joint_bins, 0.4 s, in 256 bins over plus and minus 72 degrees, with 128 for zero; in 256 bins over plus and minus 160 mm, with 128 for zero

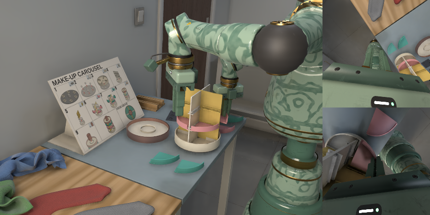R joints 47 23 -82 113 87 -118 -5, 299 -51 901, 0 0 -100, -76 -65 0, 4. L joints 108 87 -109 125 121 -104 -71, 330 399 1083, 0 -1 -100, 63 -78 0, 18. Torso joints 430. Base. Camera 33 1161 1440, 38 -84 -40, -90 -43 3

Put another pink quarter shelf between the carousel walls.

128 124 128 122 126 129 126 1 128 128 128 128 128 128 128 41 128 128 128 128
